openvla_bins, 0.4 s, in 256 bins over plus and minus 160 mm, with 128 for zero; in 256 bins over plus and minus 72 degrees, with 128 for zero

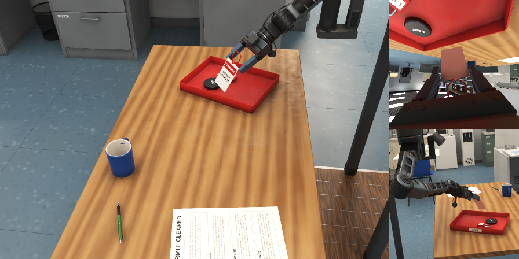R 153 -244 1405, -74 66 10, 52 67 -53, 69. Camera 872, -4 -77 -64

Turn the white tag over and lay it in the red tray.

146 145 167 113 139 127 181
